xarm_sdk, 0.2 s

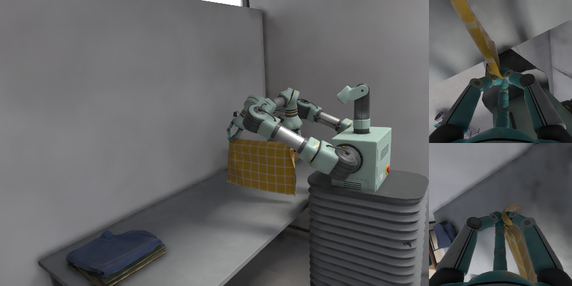R 712 8 1094, 54 21 -82, -66 -50 -56, 0, tips 0 -6 148, 7 8 148, -5 1 148. L 332 5 1095, 1 -15 -99, 10 -98 15, 2, tips 0 8 149, -7 -6 143, -10 3 145. Base. Camera -322 1380 1492, 63 -74 -24, -77 -63 -8
right.set_servo_cartesian([712.0, 7.8, 1094.2, -145.7, -7.4, -58.3])
right.set_gripper_position(0)
right.move_thumb(0.0, -6.2, 147.7)
right.move_index(7.0, 7.8, 148.3)
right.move_middle(-4.9, 1.3, 147.7)
left.set_servo_cartesian([332.3, 4.5, 1094.6, 171.3, 0.1, 5.8])
left.set_gripper_position(13)
left.move_thumb(0.0, 8.2, 148.7)
left.move_index(-6.5, -6.2, 142.6)
left.move_middle(-9.7, 2.7, 145.2)
base.move(0.0, 0.0, 0.0)

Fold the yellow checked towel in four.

right.set_servo_cartesian([712.1, 3.5, 1076.9, -145.7, -6.7, -58.8])
right.set_gripper_position(339)
right.move_thumb(0.0, 29.1, 119.2)
right.move_index(-34.1, -19.8, 103.3)
right.move_middle(35.7, -20.0, 102.3)
left.set_servo_cartesian([331.4, 1.6, 1078.4, 172.4, 0.2, 5.3])
left.set_gripper_position(316)
left.move_thumb(0.0, -29.1, 119.3)
left.move_index(-32.2, 19.2, 107.1)
left.move_middle(32.1, 18.6, 106.8)
base.move(-0.1, 0.1, 0.0)
